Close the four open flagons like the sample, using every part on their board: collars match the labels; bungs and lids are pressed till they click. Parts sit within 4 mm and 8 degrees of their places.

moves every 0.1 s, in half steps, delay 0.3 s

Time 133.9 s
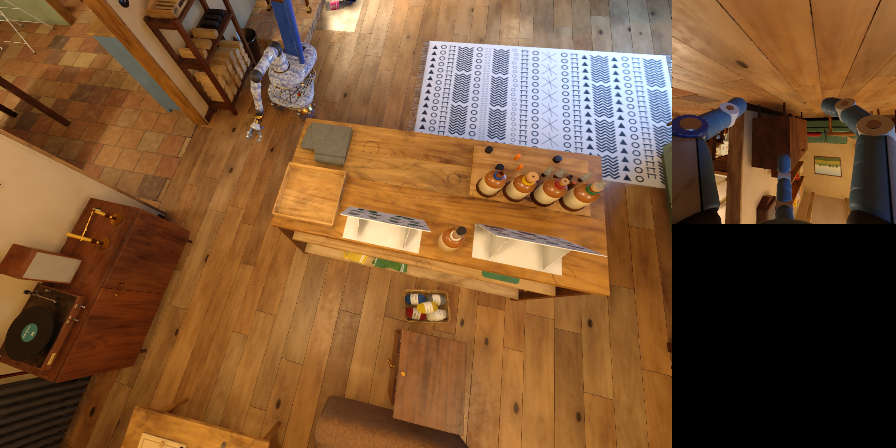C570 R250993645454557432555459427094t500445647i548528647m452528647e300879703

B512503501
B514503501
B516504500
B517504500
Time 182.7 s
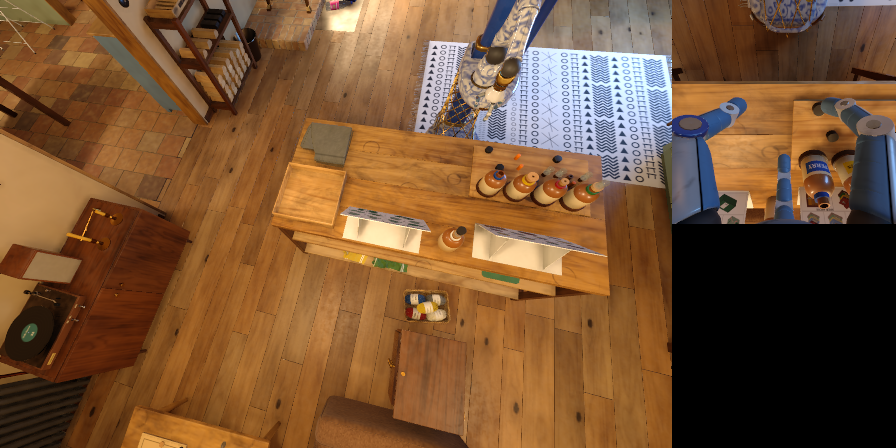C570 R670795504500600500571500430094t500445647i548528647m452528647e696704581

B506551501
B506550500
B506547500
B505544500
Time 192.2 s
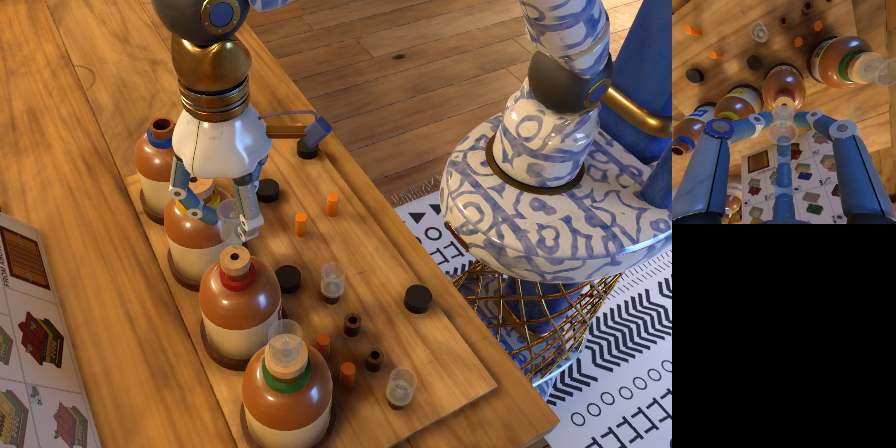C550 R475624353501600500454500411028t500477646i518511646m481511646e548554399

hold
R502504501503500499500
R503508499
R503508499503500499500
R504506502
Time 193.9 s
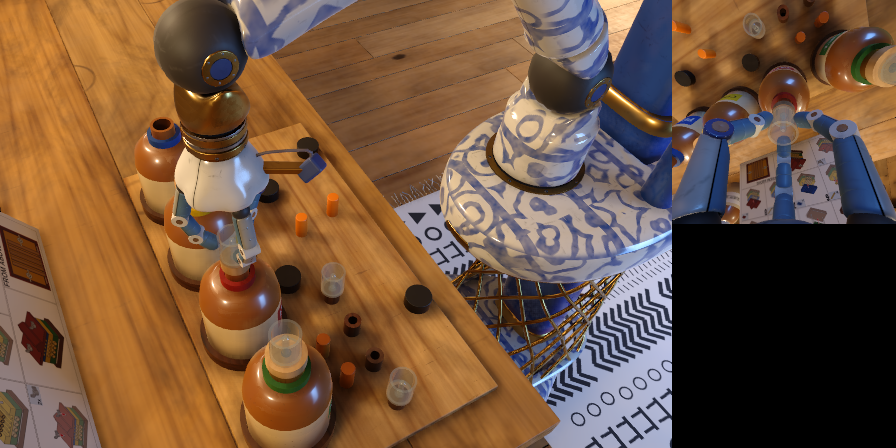C550 R475634353501600502453502412030t500477646i519511646m480512647e547556397

R503502503t500499500i501500500m499500500
Rt500498500i501501500m499501500
Rt500498500i502501500m498501500
Rt500497500i502501500m498501500
R504500502t500495500i505503500m495503500
Rt500497500
Rt500498500m497502500
hold
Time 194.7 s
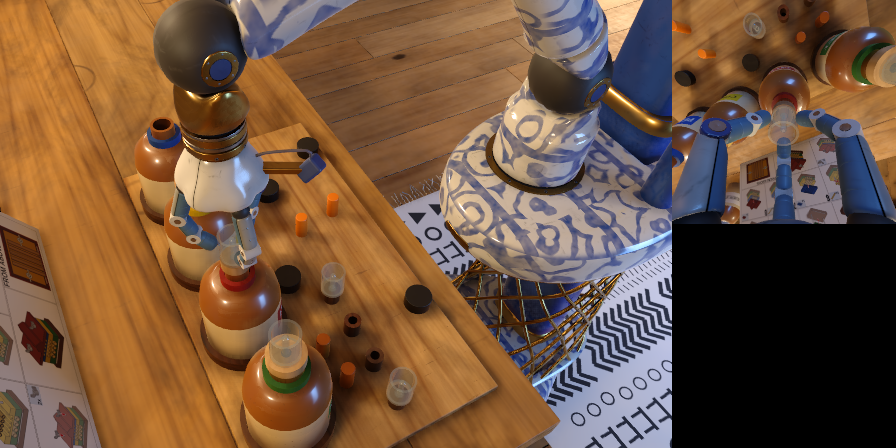C550 R475634353501600502453502412038t500472646i523513646m477513647e547556397

hold
R503480503500504500500t500502500i498499500m502499500
R506460502500508500500t500504500i496497500m504498500
R513454499499510502500
R523462492499512502500t500504500i496497500m504497500
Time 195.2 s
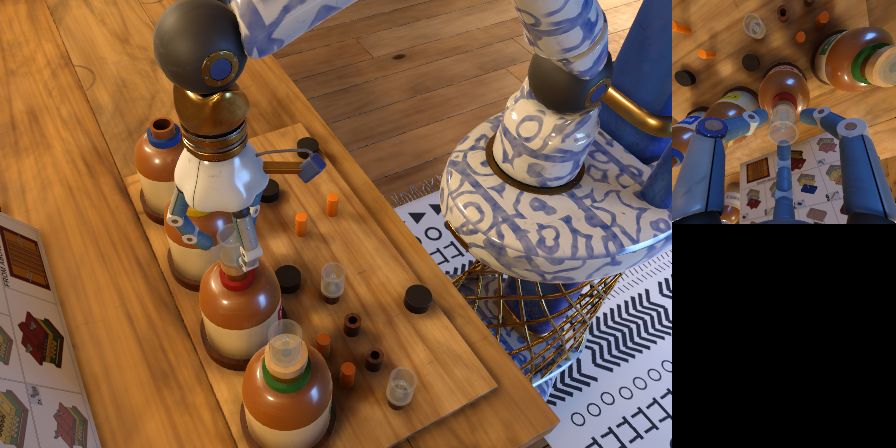C550 R475634353501600502453502412042t500471646i525515647m475515647e547556397

R550482479500512500500t500499500i499500500m501499500
R577504465500512500500t500503499i495497498m505497498
R594518457500514500500t500501500i498499500m502499500
R596526457498514499500i497498499m503498499
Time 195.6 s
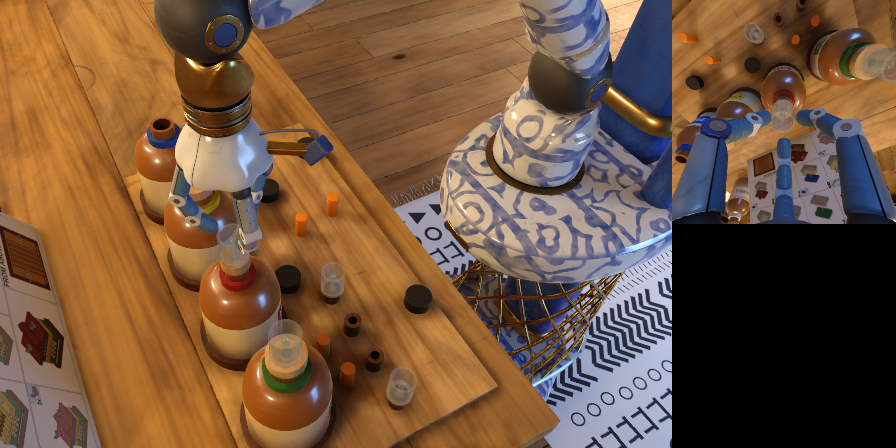C550 R478625351500600501446501416033t500476646i521512647m479512647e551553398

R587540462498514499500t500505498i493496497m507496497
R577554467500514500500t500501501i501501501m500500501
R562572471500512500500t500501500i499500500m501500500
R549590477498512499500t500504499i495497498m505498498
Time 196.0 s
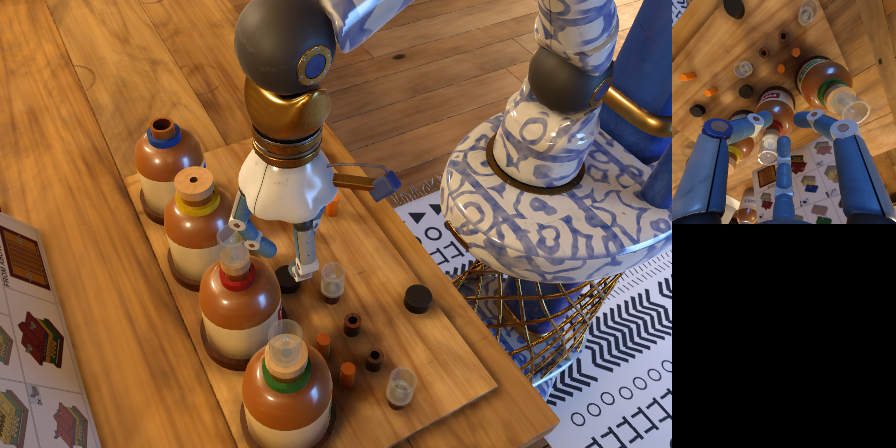C550 R498630341500600500437500423025t500477646i517510645m483510645e561548397

R536602487498512499500t500500501i502501501m498502501
R527608492498510499500t500499501
R517606496498508499500
R510598498m497501501
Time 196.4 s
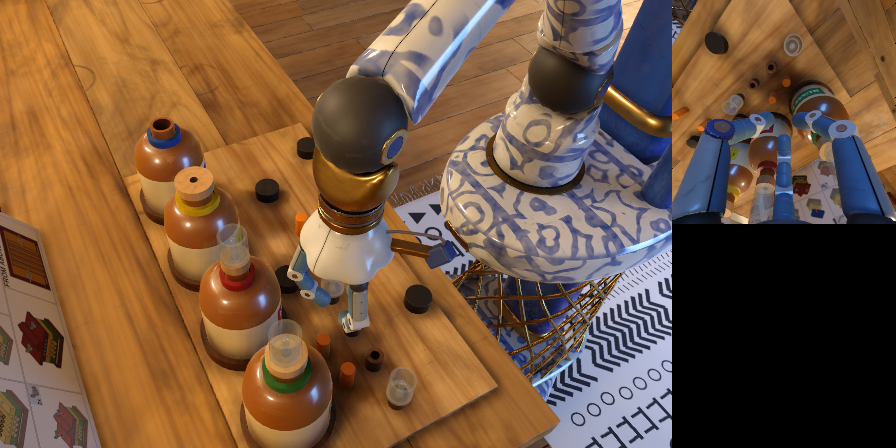C550 R508645336500600501430500428019t500480645i514508644m486509644e562550393

R504572500
R502544501
R501520503
hold
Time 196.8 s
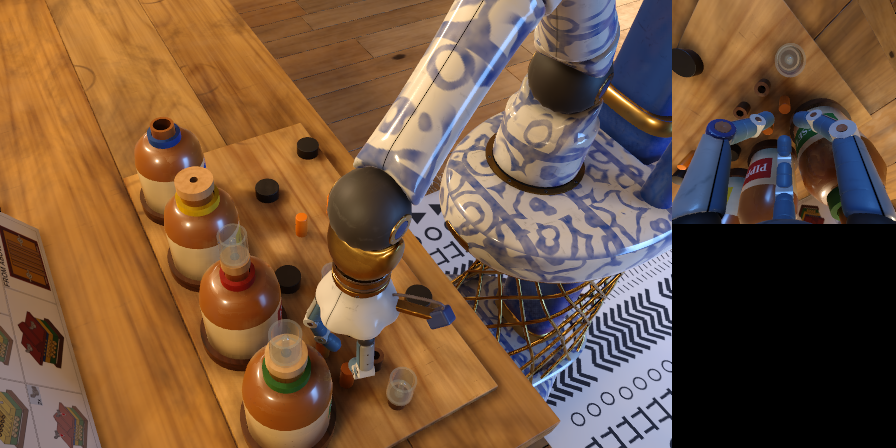C550 R511667335501600500427501432027t500478647i518511646m481511647e557555386

hold
hold
R503510503t500505500i496498500m504498500
R501520503
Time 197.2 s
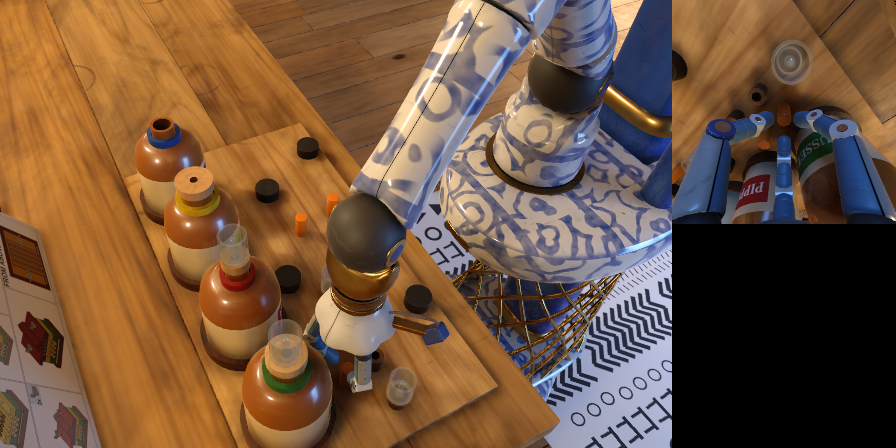C550 R511671335500600500427500431027t500478647i518511646m481511647e556556386

R501524503t500505500i496498500m504497500
R502518501t500505500i496497500m505497500
R504510502t500505500i496497500
R504504502t500505500i496497500m505497500
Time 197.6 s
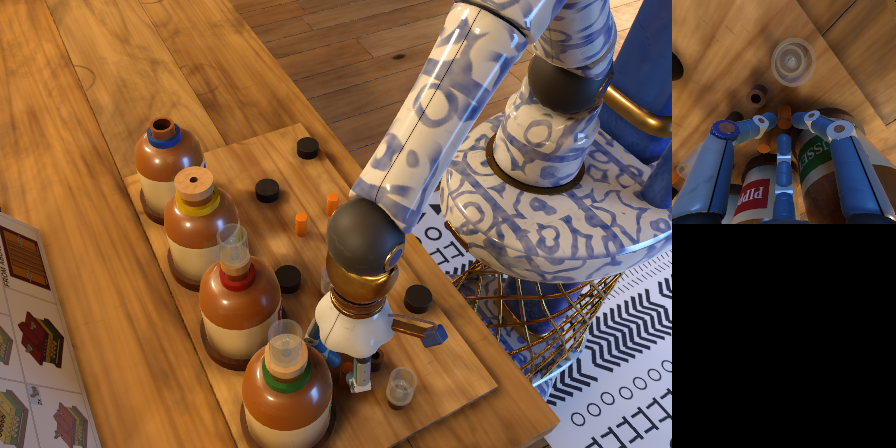C550 R510674335500600500427500431019t500483647i515509647m484509647e555557385

Rt500502499i496498498m504498498
Rt500505496i492496495m508495495
Rt500508495i488494493m512493493
hold
Ri490494494m511494494
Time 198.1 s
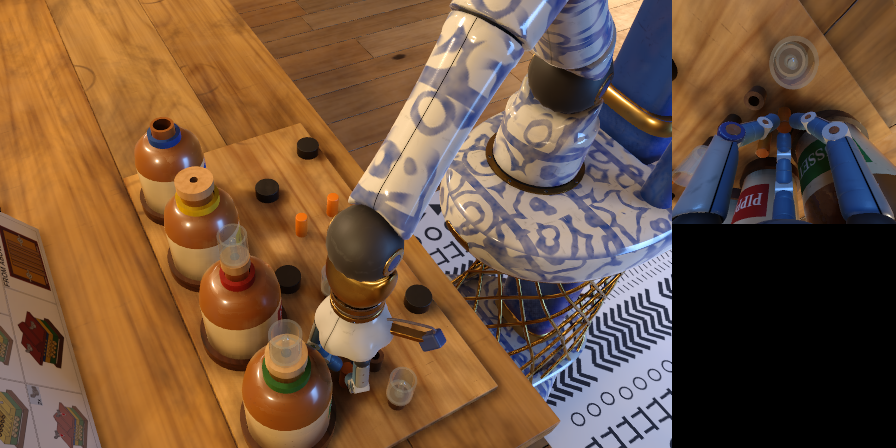C550 R510675335500600500427500431015t500485647i513508647m486508647e555558384

hold
R502498501
R502484501
R503462503
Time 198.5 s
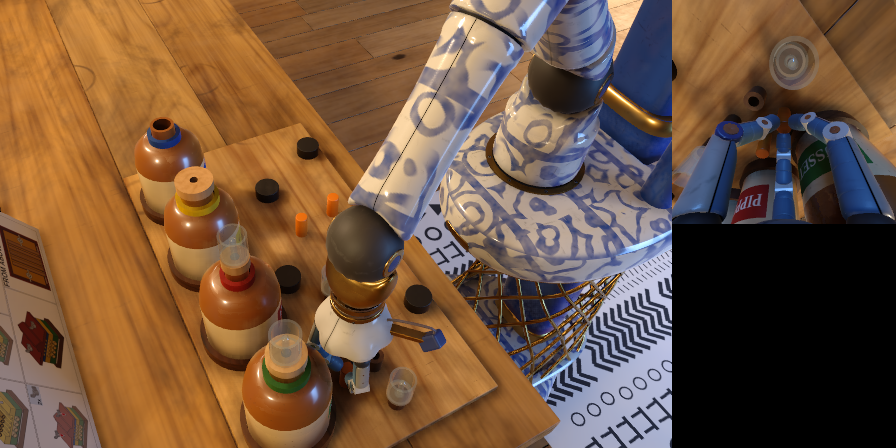C550 R510675335500600500427500431013t500486646i513507646m487507646e555558384

R503434503
R502410501500498500500
R498398499500492500500
R496396498500488500500
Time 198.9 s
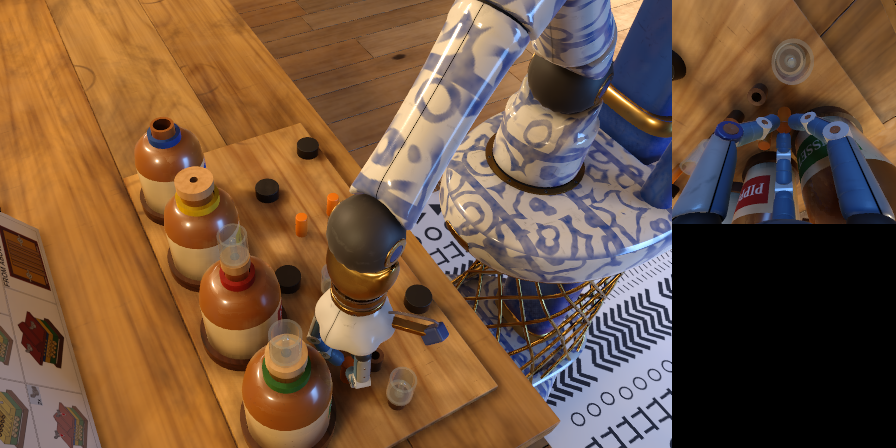C550 R510667335500600500427500431013t500486646i513507646m487507646e558554387

R492394494502486501500
R489394491502486501500
R484398487500484500500
R477402482500482500500
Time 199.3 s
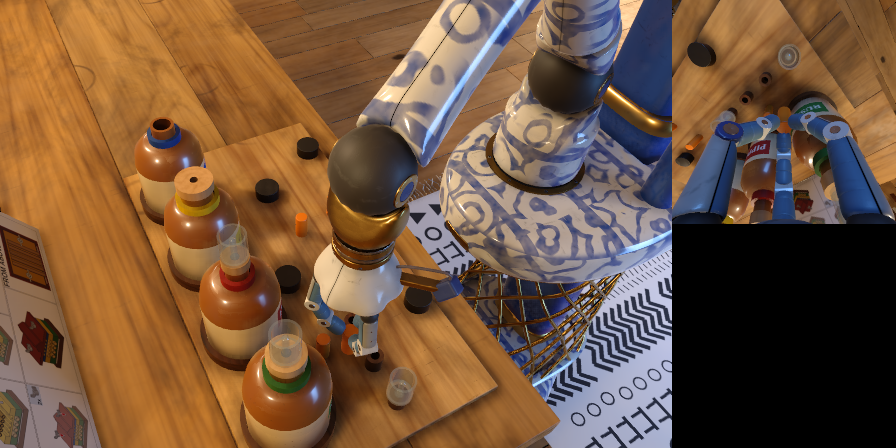C550 R509645335500600500433499426013t500486646i513507646m487507646e563549394

R465416475500482500500i490496495
R457430469501484498500
R448442463501484498500
R448456463500484500500
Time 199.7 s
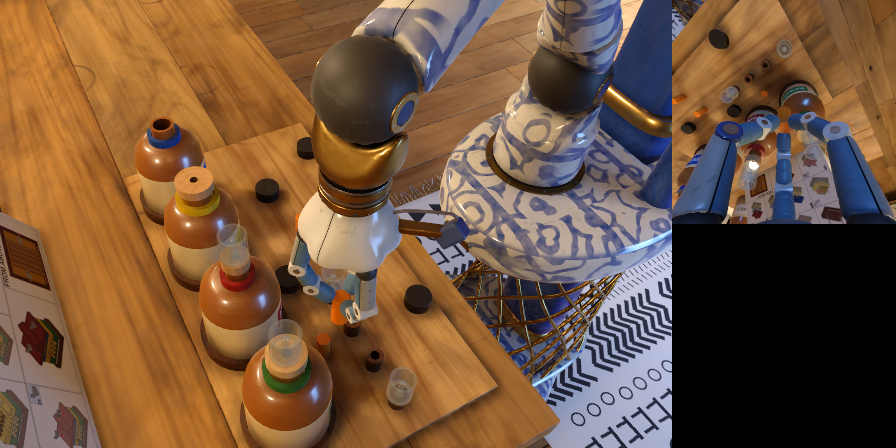C550 R504624330500600499442499418013t500486646i513507646m487507646e561549394

R463484474499486502500
R481510488499488502500
R494524498500492500500
R500528500500496500500
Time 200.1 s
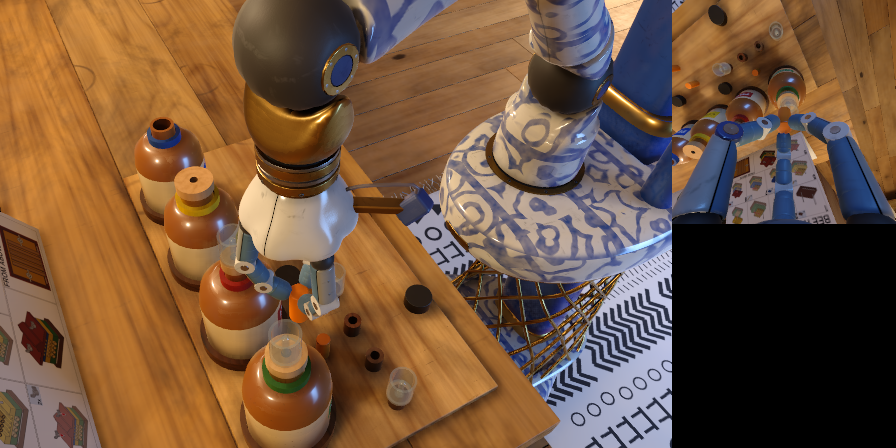C550 R493615323500600500451500413013t500486646i513507646m487507646e552558386

R504520502
hold
hold
hold
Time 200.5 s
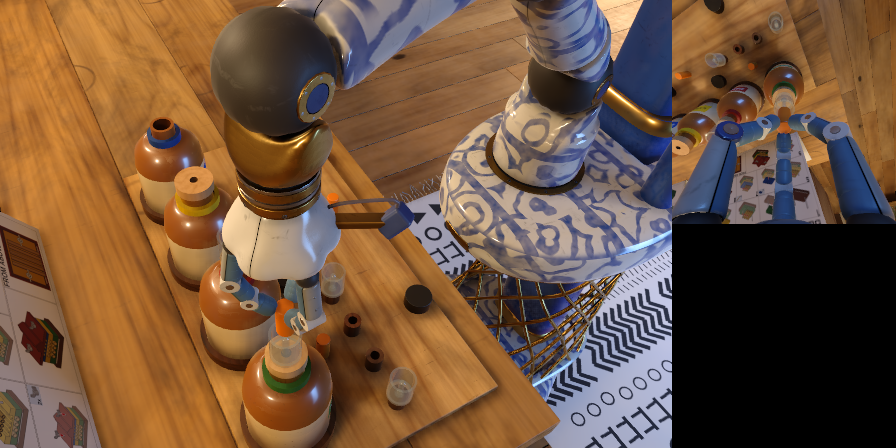C550 R492619322501600500455500411013t500486646i513507646m487507646e551560385

R503506503503500497500
R502512505506500492500
R500518504505500493500
R502522505
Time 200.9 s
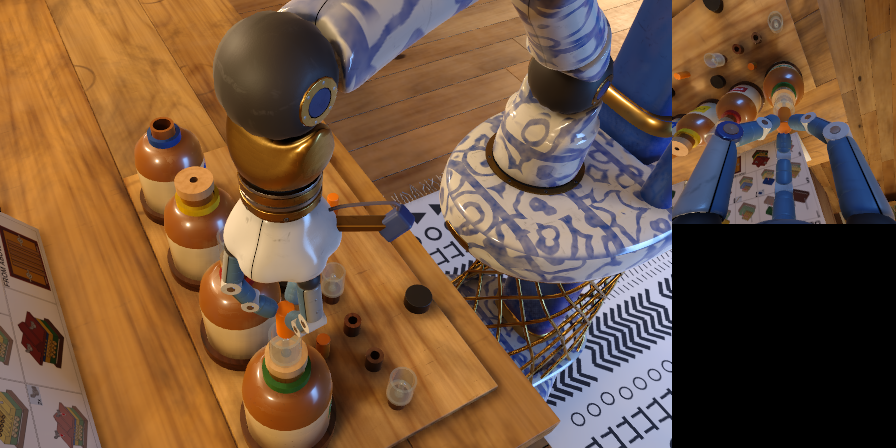C550 R492619322501600501455501411013t500486646i513507646m487507646e550560384

R505526504
R506528502
R504528502
R506522502
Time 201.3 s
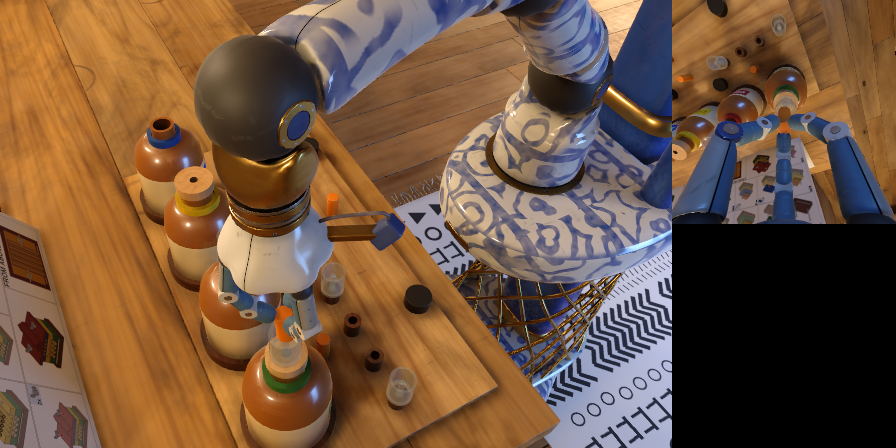C550 R492624322504600503455505411013t500486646i513507646m487507646e548563383

R505514504
hold
hold
hold
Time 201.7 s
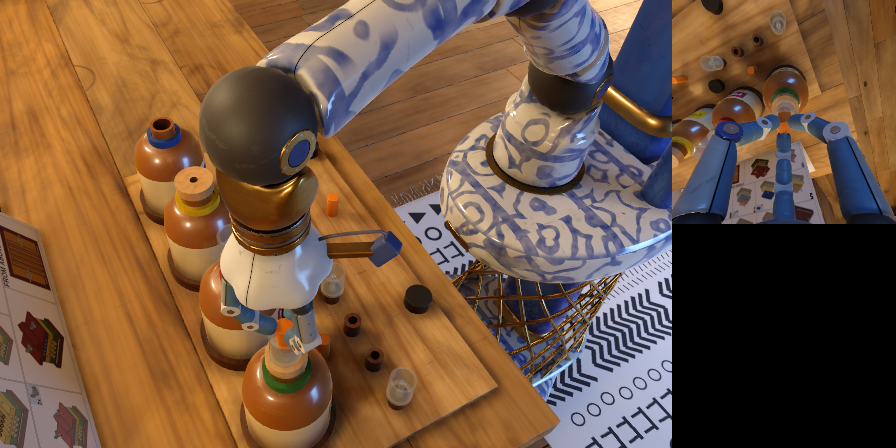C550 R492628322504600503455505411013t500486646i513507646m487507646e548563383

R506504502t500504498i495497498m506497497
R506506502t500500499i499500500m501500500
Rt500499500i501500500m499500500
Rt500498500i501501500m499501500
Rt500498500i502501499m498501499
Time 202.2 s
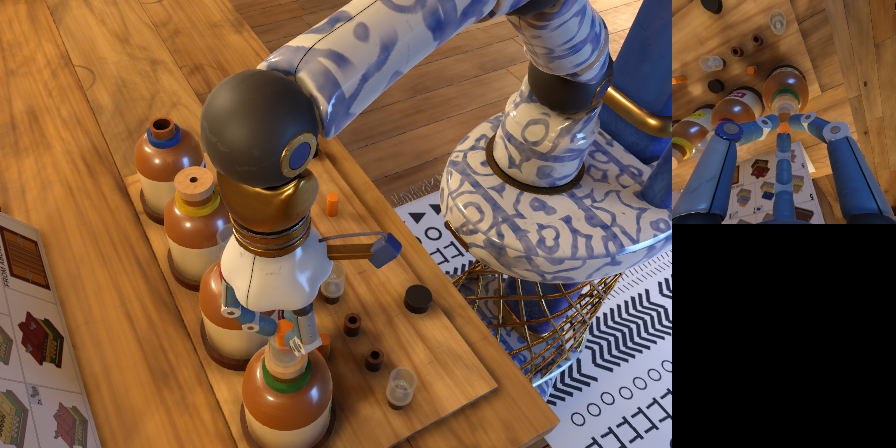C550 R492628322504600503455505411014t500485646i513507647m486508647e548563383

Rt500497500i502502500m498501500
R503502503t500495500i504503500m496503500
R504500506500498500500
R508486512499494502500
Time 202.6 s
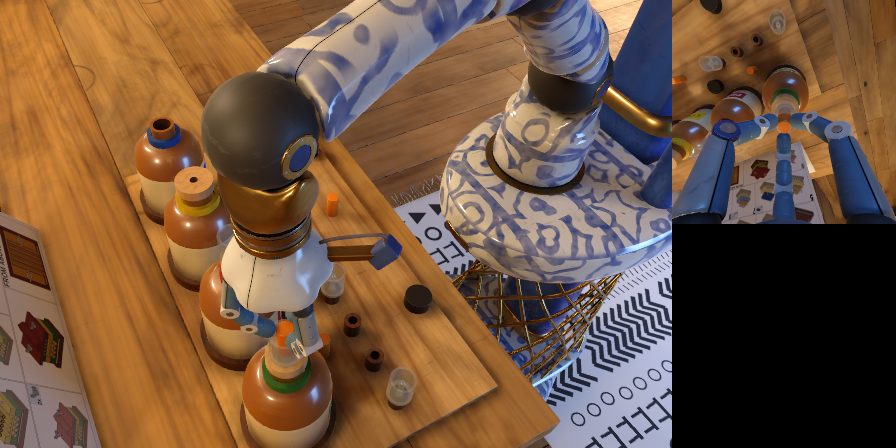C550 R492628322504600503455505411019t500483646i515508646m484509646e548563383

R512476522499488502500
R525486549497486501500i501500500
R537512574497484501500
R539534579497482503500e525466539
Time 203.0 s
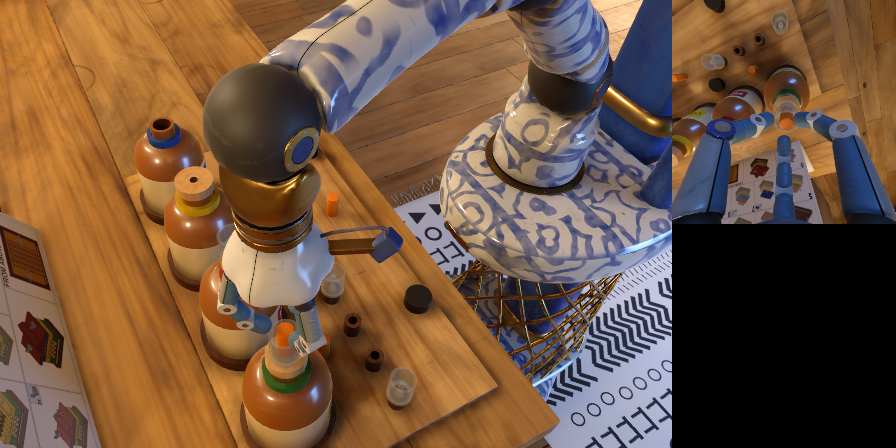C550 R492625324503600503459504409027t500479646i518511646m481511647e550560385

R534554568499482502500
R526580552499482502500
R520598541499484502500
R514608530499484502500
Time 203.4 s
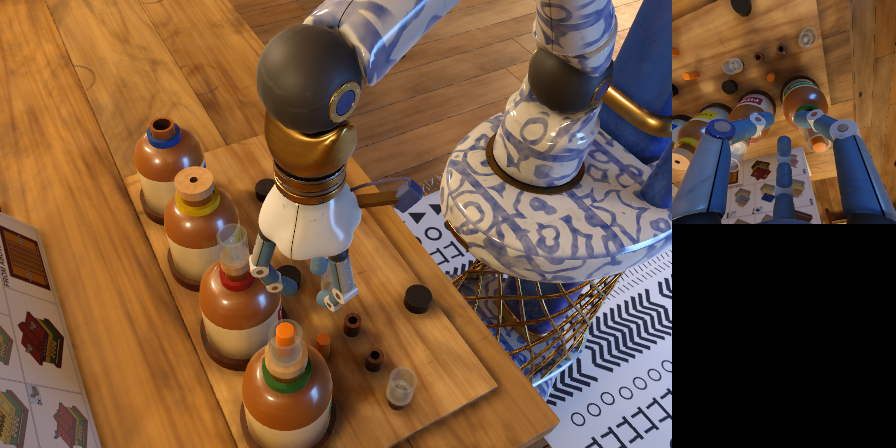C550 R500634340502600501472501404027t500479646i519511647m481511647e559550396

R511612520499484502500
R506608511499488502500
R504598506499492502500
R505572504
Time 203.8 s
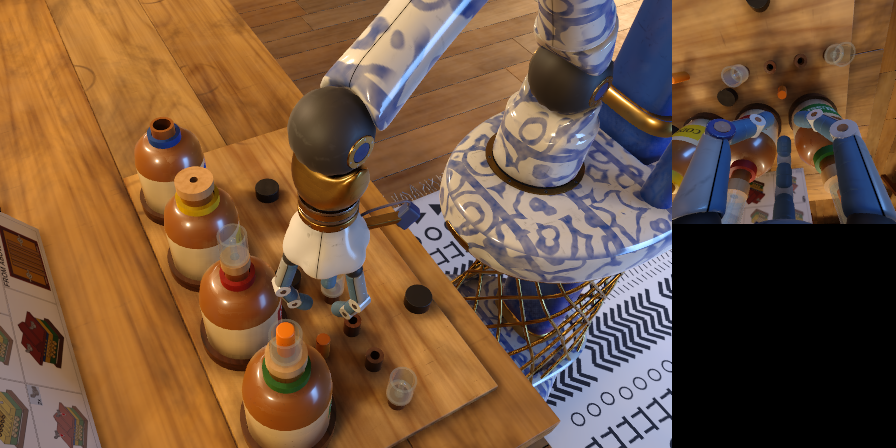C550 R502657345501600501484501401027t500479646i519511647m481511647e557550397

R504544502
R504520502
hold
hold
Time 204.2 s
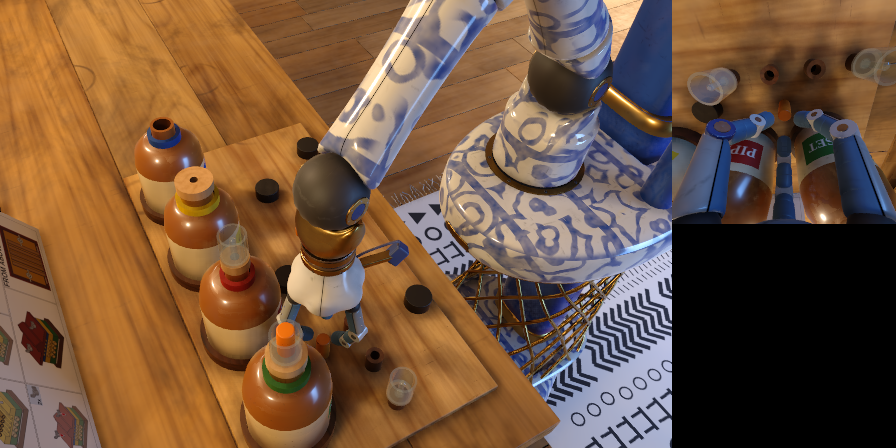C550 R502670346500600501486501401027t500479646i519511647m481511647e552555392

hold
R502510501t500504500i496498500m505497500
R504520502
R504524502t500504500i496498500
R504520502t500504501i496498500m505497500
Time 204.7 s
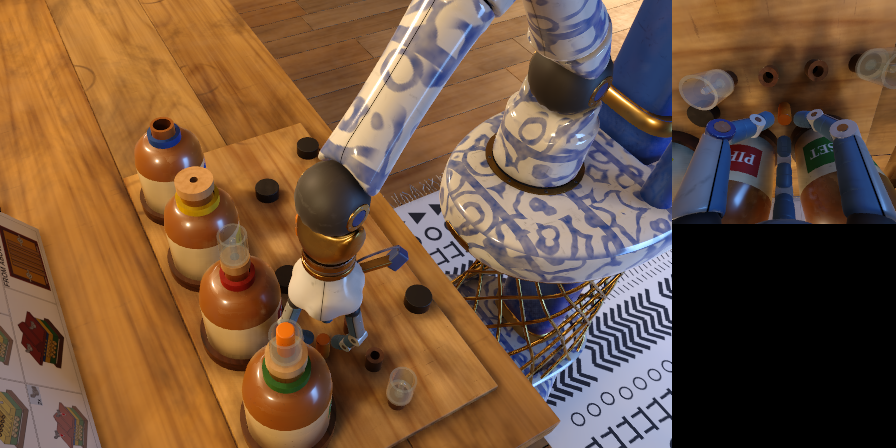C550 R502671346500600500486500401027t500479646i519511647m481511647e551555392

Rt500504501i496498500m505497500
R502504501t500504500i496498500m505497500
Rt500502498i497498498m503498498
Rt500505497i493496496m507496495
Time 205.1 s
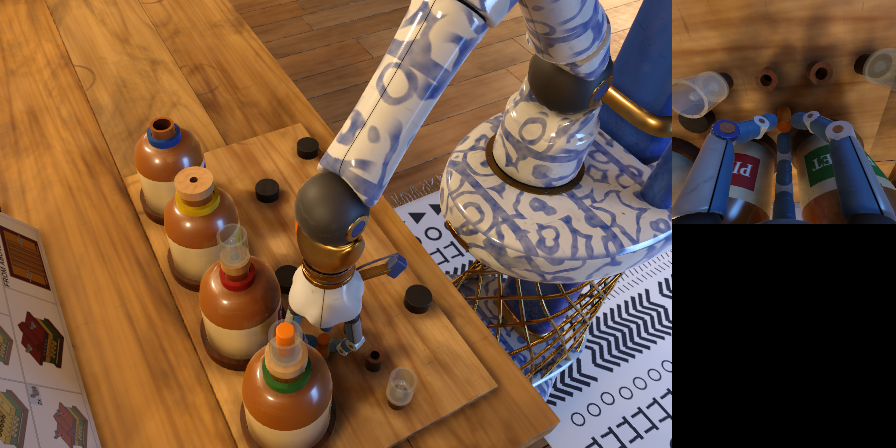C550 R502675346500600500486500401017t500484647i514508647m486508647e550557391

Rt500508496i489494494m511494493
Rt500509496i489494494
Rm511494494
hold
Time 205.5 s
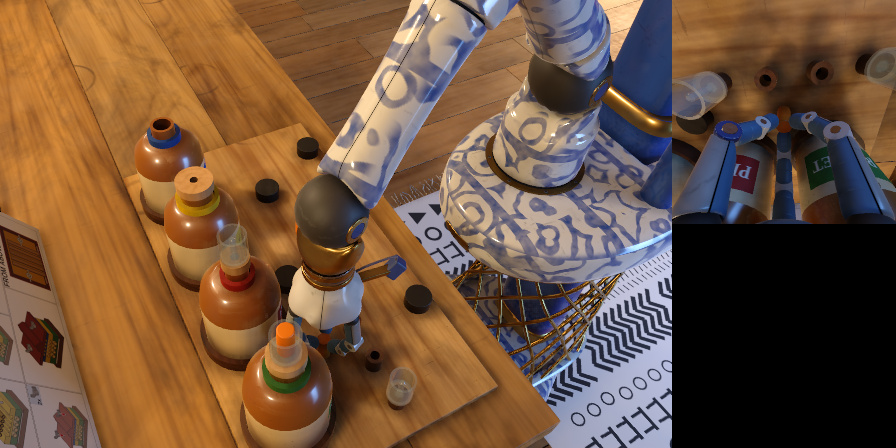C550 R502675346500600500486500401014t500485646i513507646m488507646e550557391

R504498502
R504482502
R502462501
R501436503
R501416503500498500500
R499402502500496500500
